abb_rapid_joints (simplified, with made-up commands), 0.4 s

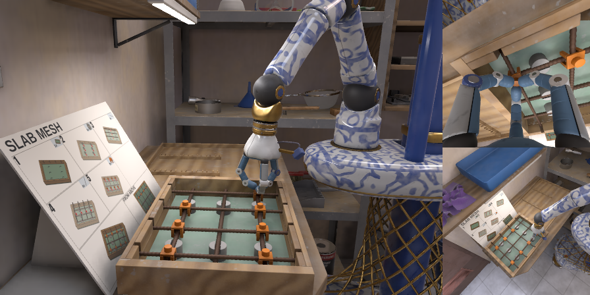R joints -52 34 -9 105 3 39 6, 399 322 57, 7 -1 -100, 80 60 5, 8, tips 0 -13 132, 11 6 132, -9 5 131. Torso joints 526. Base. Camera 454 1145 390, 5 -96 -26, -100 -5 1
MoveAbsJ [-51.8,33.9,-8.5,105.2,2.8,38.9,5.5], v10, fine, tool0;
g_MoveTo 8.2;
Set_thumb [0.0,-12.6,132.0];
Set_index [11.4,6.0,132.3];
Set_middle [-9.4,5.3,131.4];
Set_torso [526.2];
Set_base [0.0,0.0,0.0];

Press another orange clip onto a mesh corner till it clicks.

MoveAbsJ [-51.7,34.0,-8.6,105.2,2.7,38.7,5.4], v10, fine, tool0;
g_MoveTo 14.3;
Set_thumb [0.0,-16.4,132.0];
Set_index [14.6,7.6,132.7];
Set_middle [-11.7,6.6,131.4];
Set_base [0.0,-0.2,0.0];
